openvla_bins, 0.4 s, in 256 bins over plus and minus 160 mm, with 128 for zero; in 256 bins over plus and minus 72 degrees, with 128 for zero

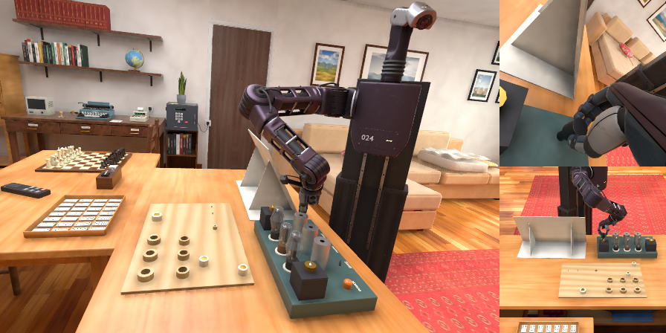R 170 145 868, -8 95 31, 25 -28 93, 17, tips 12 24 104, 19 55 105, 5 53 105, -8 36 47, -18 35 43. Base. Camera 1259, 8 -96 -28

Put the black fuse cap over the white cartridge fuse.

127 135 131 128 128 128 7 128 128 128 128 128 128 128 128 128 128 128 128 128 128 128 128 128 128
